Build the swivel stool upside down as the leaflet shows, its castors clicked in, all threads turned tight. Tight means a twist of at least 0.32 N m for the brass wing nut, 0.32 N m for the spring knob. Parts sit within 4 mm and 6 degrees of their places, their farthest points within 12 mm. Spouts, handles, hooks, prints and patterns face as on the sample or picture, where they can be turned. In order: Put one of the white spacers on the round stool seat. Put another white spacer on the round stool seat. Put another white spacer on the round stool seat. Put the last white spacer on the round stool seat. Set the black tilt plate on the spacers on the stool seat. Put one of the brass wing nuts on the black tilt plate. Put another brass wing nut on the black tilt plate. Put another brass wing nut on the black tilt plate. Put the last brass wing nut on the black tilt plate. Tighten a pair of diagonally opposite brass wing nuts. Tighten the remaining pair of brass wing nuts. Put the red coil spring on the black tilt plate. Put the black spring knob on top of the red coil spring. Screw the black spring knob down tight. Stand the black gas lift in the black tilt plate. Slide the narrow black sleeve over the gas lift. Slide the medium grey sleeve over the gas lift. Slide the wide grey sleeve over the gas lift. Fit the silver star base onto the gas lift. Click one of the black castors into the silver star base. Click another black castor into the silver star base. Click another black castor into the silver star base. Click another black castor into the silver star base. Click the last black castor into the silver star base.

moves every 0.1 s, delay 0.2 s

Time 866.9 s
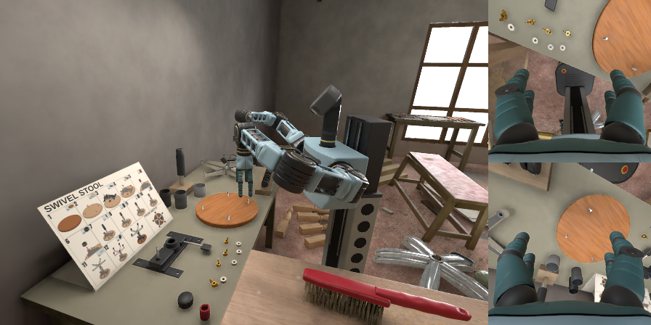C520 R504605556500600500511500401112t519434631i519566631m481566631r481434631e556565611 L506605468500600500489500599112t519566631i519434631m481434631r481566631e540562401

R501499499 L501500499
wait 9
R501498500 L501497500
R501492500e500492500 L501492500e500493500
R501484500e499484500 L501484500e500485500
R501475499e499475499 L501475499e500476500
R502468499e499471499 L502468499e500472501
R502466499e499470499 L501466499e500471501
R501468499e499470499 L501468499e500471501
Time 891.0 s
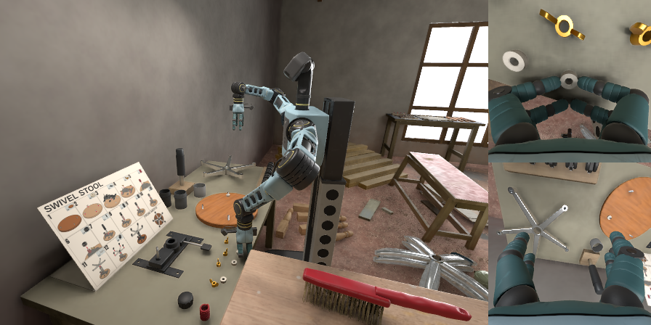C520 R496573611500600500492500400112t519434631i519566631m481566631r481434631e557533656 L508672449500600500489500599019t519517609i519482609m481491609r481508609e544564409

L503481523t500497498i500505497m500502497r500498497
L504480536t500496498i500506497m500503496r500497496
L505480550m500504497r500496497
L507478563
L507477572
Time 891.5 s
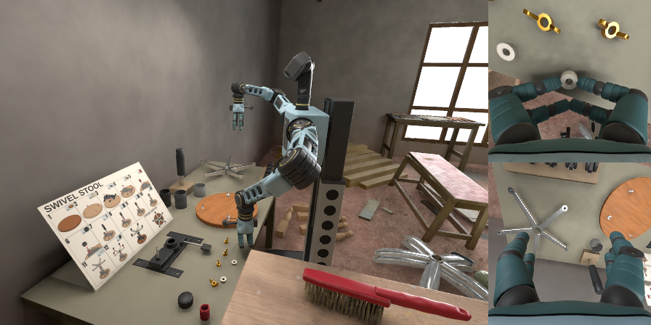C520 R496573611500600500492500400112t519434631i519566631m481566631r481434631e557533656 L508666457500600500489500599016t519515608i519483608m481494608r481506608e545563409

L509477577
L509477579
L509478580
L509480580
L509481580
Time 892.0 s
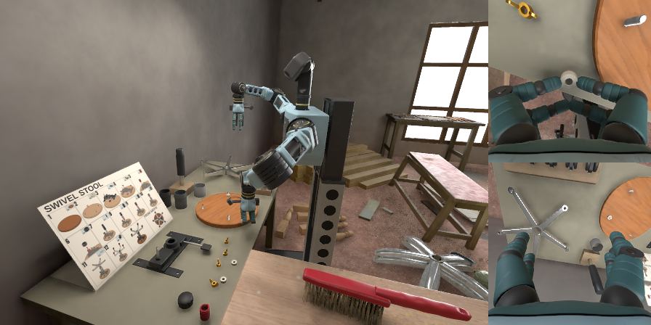C520 R496573611500600500492500400112t519434631i519566631m481566631r481434631e557533656 L511657485500600499489501599016t519515608i519483608m481494608r481506608e527568417

L510483581e448517570
L510486582
L509490579
L509494573
L508498560
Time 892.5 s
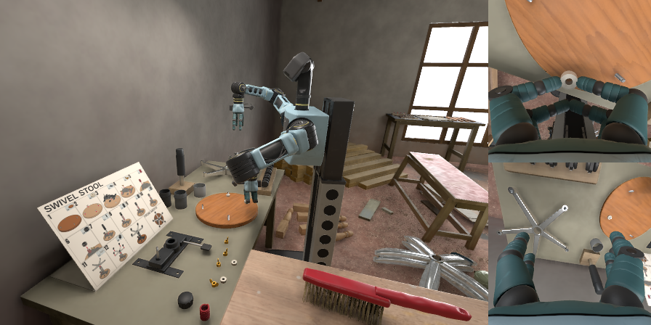C520 R496573611500600500492500400112t519434631i519566631m481566631r481434631e557533656 L515651517500600499489501599016t519515608i519483608m481494608r481506608e505575442

L506501544
L505504528
L504506514
L503507505
L503506501
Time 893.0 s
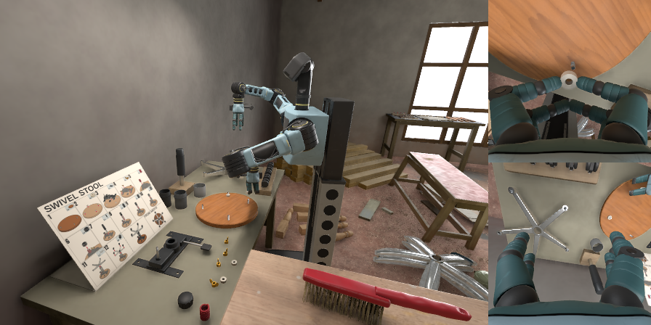C520 R496573612500600500492500400112t519434631i519566631m481566631r481434631e557533656 L518650538500600499489501599016t519515608i519483608m481494608r481506608e499581465

L503505500
hold
hold
hold
hold
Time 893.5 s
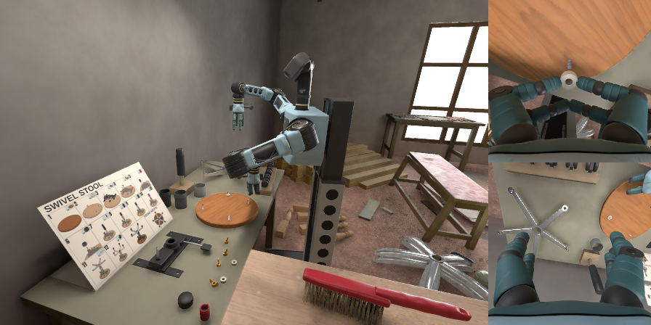C520 R496573612500600500492500400112t519434631i519566631m481566631r481434631e557533656 L519653539500600500489500599016t519515608i519483608m481494608r481506608e500582467

hold
hold
L501500498
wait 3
L499504499
L498509499
L497515499
L497517499
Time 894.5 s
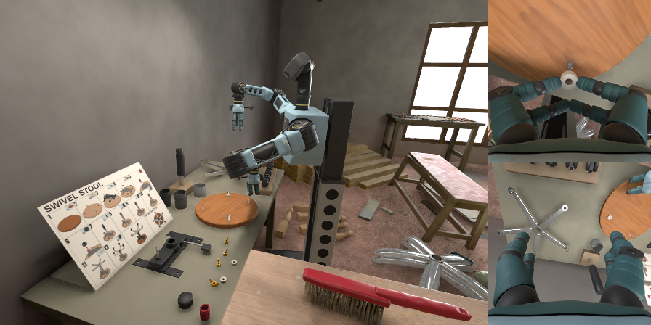C520 R496573612500600500492500400112t519434631i519566631m481566631r481434631e557533656 L518653539500600500489500599016t519515608i519483608m481494608r481506608e500582466

L498516499
L499514499
L500514499
L501516499
L501517499
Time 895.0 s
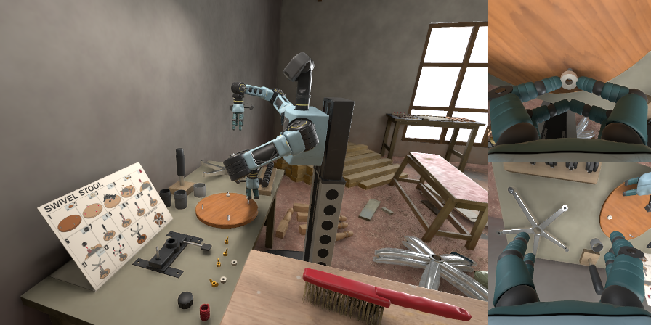C520 R496573612500600500492500400112t519434631i519566631m481566631r481434631e557533656 L517659539500600500489500599016t519515608i519483608m481494608r481506608e501585467

L501515498
L500510499
L500505499
hold
hold
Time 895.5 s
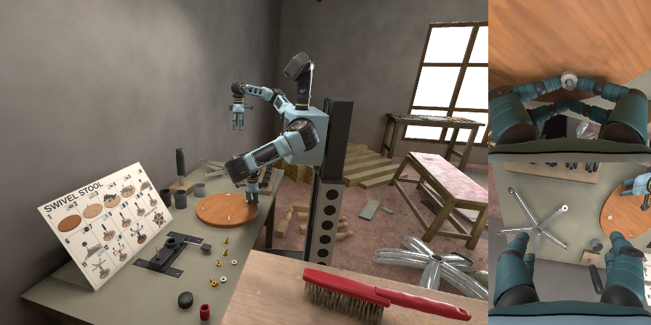C520 R496573612500600500492500400112t519434631i519566631m481566631r481434631e557533656 L517665539500600500489500599016t519515609i519484608m481494608r481506608e502587467

hold
Lt500498499i500502499m500502499r500498499
Lt500499500i500499500m500501500r500501500
Lt500502500i500498500m500498500r500502500
Lt500505500i500496500m500496500r500504500
Lt500509500i500492501m500485500r500514500
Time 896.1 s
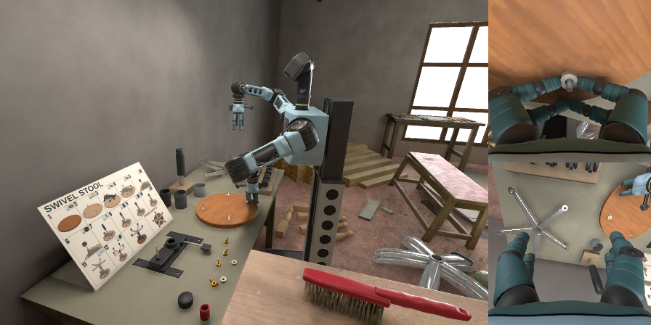C520 R496573612500600500492500400112t519434631i519566631m481566631r481434631e557533656 L517665539500600500489500599017t519516609i519483609m481493608r481507608e502587467

Lr500514500
Lt500502500i500498500r500511500
Lm500495500
L501496499
L501490499
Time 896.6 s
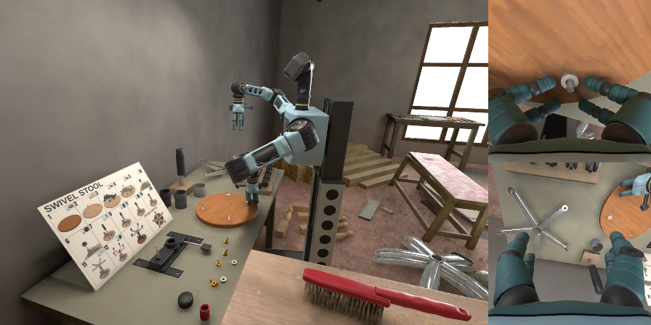C520 R496573612500600500492500400112t519434631i519566631m481566631r481434631e557533656 L517665538500600500489500599031t519524609i519476609m481479609r481521609e502587467

L501481497
L500472494
L498472481
L496478461
L493487442m500499500r500501500
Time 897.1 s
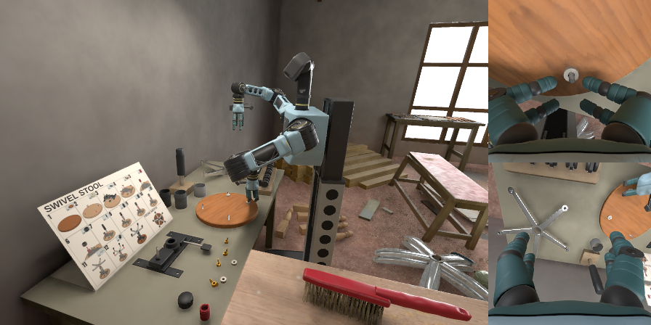C520 R496573612500600500492500400112t519434631i519566631m481566631r481434631e557533656 L517659538500600500489500599029t519523609i519477609m481478609r481522609e501585466

L492494428
L491499421
L491501418e536473427
L491503418
L491504417
